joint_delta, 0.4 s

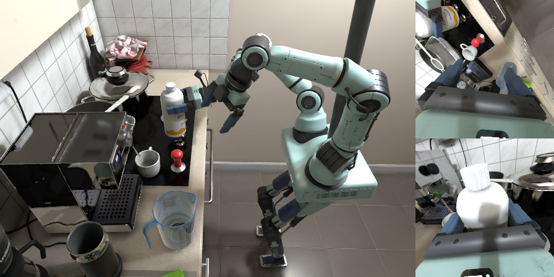R joints 24 39 66 110 32 -54 102, 543 -15 185, 97 19 -17, 19 -98 0, 86. L joints 32 -6 45 80 164 -76 -135, 371 211 299, 41 -8 -91, -54 78 -31, 94. Torso joints 293. Camera 382 857 788, 1 -74 -67, -100 -2 0

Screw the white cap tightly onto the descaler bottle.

R425575422316512433459493 L499501500499499499501500
